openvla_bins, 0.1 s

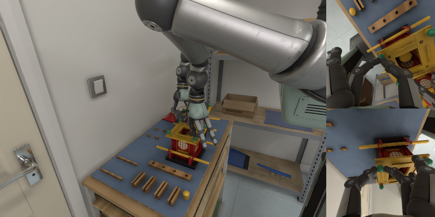R 92 47 866, -4 100 8, 86 8 -50, 12, tips 0 -16 145, 23 77 145, 0 14 146, -23 78 145. L 134 106 695, 5 92 38, -42 -33 85, 0, tips 0 9 144, 23 -91 138, 0 -6 146, -23 -94 136. Base. Camera 556, -5 -92 -39

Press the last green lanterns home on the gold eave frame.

128 129 129 128 128 128 1 128 128 128 128 128 128 128 128 128 128 128 128 128 129 128 128 128 128 0 128 128 128 128 128 128 128 128 128 128 128 128 128 128 128
